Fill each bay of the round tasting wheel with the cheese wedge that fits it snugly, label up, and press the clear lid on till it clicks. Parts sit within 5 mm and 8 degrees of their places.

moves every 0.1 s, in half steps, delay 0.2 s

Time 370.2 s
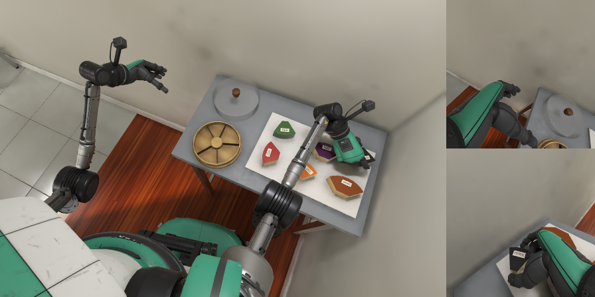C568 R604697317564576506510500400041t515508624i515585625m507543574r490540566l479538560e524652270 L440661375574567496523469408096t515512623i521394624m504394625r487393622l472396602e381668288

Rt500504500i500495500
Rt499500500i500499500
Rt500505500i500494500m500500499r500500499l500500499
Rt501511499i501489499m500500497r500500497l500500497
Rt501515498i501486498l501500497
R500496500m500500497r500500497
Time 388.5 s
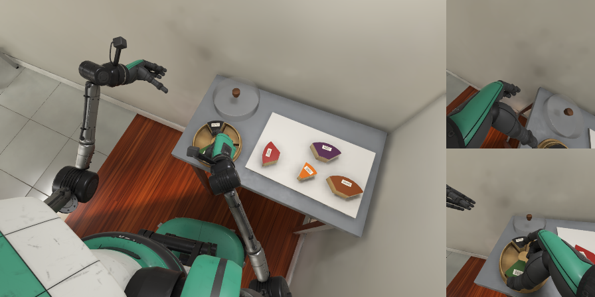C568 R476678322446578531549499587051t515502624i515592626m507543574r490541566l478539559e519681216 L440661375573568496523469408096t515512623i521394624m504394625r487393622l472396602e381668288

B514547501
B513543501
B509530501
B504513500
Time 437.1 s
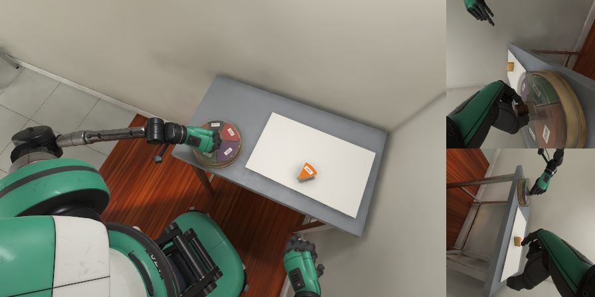C568 R546676243560570539446500584051t515502624i515592625m506543574r490540566l479539559e505653127 L481690334541571558418501557010t516471624i517437625m507455563r490457556l478459551e359649311

Lt501501500i501499500
Lt501502500i501498500
Lt500502500i500497500
Lt500507500i500493501m500500502r500501501l500501501
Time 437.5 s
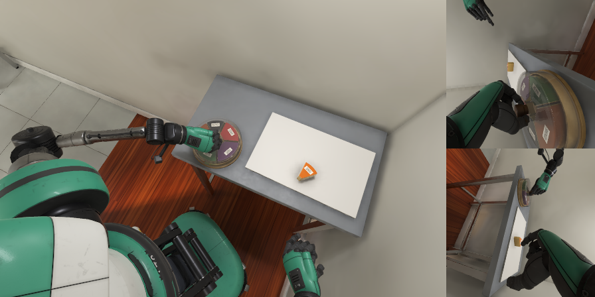C568 R546676243560570539446500584051t515502624i515592625m506543574r490540566l479539559e505653127 L481690334541571558418501557012t515472624i517436625m507455563r490457556l478459551e360649311

Lt500509500i499489501m500501506r500500503l501502503
Lt500509500i499487501r500501504l500502505
Lt500503500i498487500m500500506r500503505
Lt500499500i498491500m500500506r500502505l500500502
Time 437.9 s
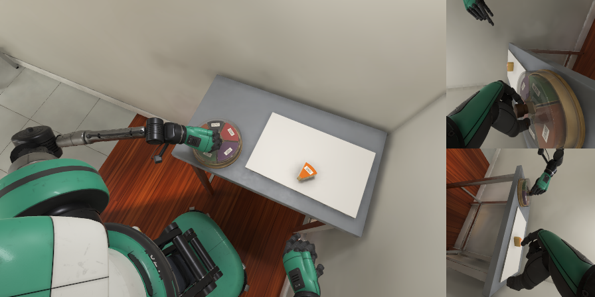C568 R546676243560570539446500584051t515502624i515592625m506543574r490540566l479539559e505653127 L480690334541571558418501557020t515480624i516432625m507456567r490457558l479460553e359649311

Li499499500m500500505r500501506l501500504
Lt501493500i501506500r500500503l501500503
Lt501484497i502517498m500500498r500500499l501500500
Lt502475493i503525494m500500497r500500497l501500497
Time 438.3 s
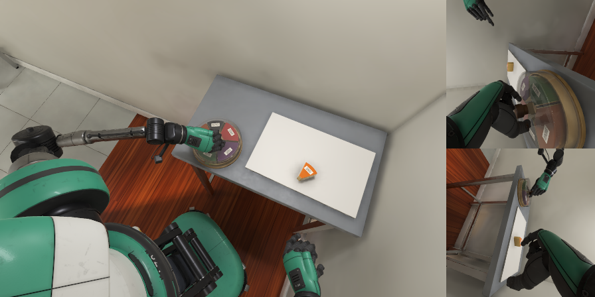C568 R546676243560570539446500584051t515502624i515592625m506543574r490540566l479539559e505653127 L481691334541571558418501557028t515481624i514421625m506456573r490460564l478461557e360649311

Lt500505501i499498501m500500501r500500501l500500501
Lt500511502i499491502l500500502
L501490498t500517501i499485501
L500476500t501509501i500495500l500500501
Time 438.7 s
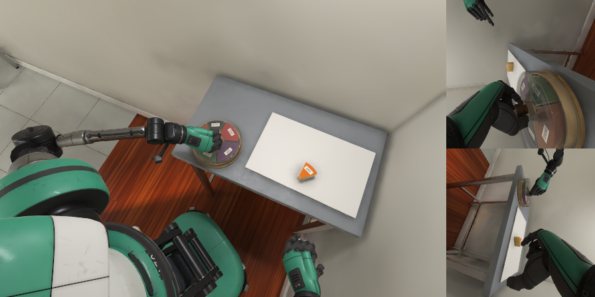C568 R546676243560570539446500584051t515502624i515592625m506543574r490540566l479539559e505653127 L481691334541571557418501557015t515474624i516432625m507457573r490460565l479461558e360649311

L500456500t500506500i500496500
L500440500t500501500i500499500e499488508
L500432500t500505500i500494500
L500434500
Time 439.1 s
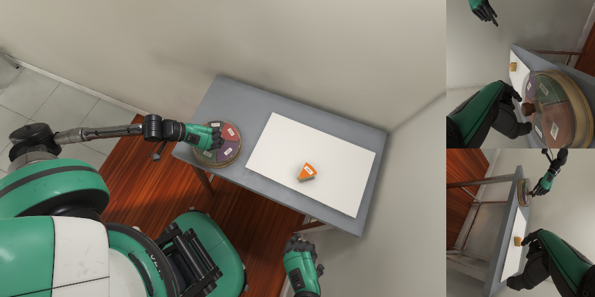C568 R546676243560570539446500584051t515502624i515592625m506543574r490540566l479539559e505653127 L481684334541571557418501557033t515487625i515422626m507456574r490460566l478461559e359647312

L500448500t500503500
L500466500
L500484500
hold
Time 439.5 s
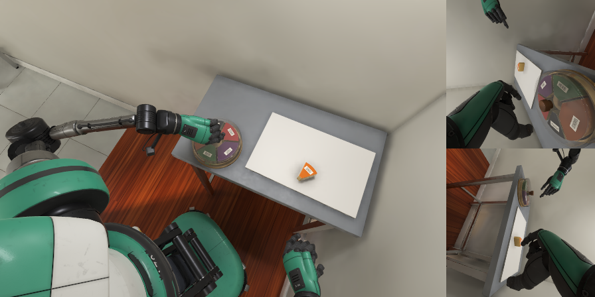C568 R546676243560570539446500584051t515502624i515592625m506543574r490540566l479539559e505653127 L481672334541571557418501557039t515490625i515416626m507456574r490460566l478461559e359644315

hold
hold
hold
hold
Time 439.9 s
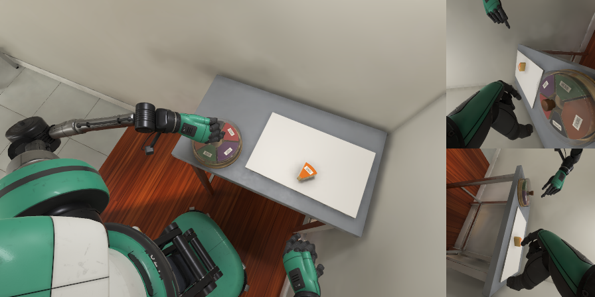C568 R546676243560570539446500584051t515502624i515592625m506543574r490540566l479539559e505653127 L481671334541571557418501557039t515490625i515416626m507456574r490460566l478461559e360644315

hold
hold
hold
hold
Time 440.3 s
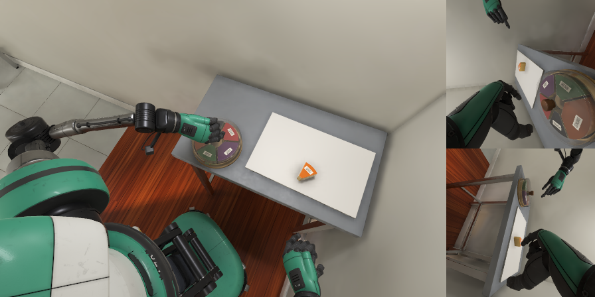C568 R546676243560570539446500584051t515502624i515592625m506543574r490540566l479539559e505653127 L481671334541571557418501557039t515490625i515416626m507456574r490460566l478461559e360644315

done
